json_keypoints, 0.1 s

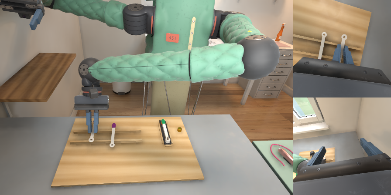R 586 -544 401, 89 13 -43, 19 -98 10, 110. L 638 -319 65, 47 8 -88, 18 -98 0, 10. Camera 1120 -106 526, -84 -5 -54, -9 99 5
{"right": {"points": [479.1, -558.9, 453.2, 573.9, -480.2, 394.6, 598.3, -607.3, 407.7]}, "left": {"points": [582.5, -329.3, 170.3, 641.2, -334.0, 64.6, 635.8, -304.5, 64.6]}}

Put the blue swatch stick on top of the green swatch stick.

{"right": {"points": [479.1, -558.1, 453.7, 573.9, -479.5, 395.0, 598.2, -606.5, 408.0]}, "left": {"points": [571.4, -282.5, 175.9, 628.9, -282.0, 70.1, 625.3, -262.3, 70.2]}}
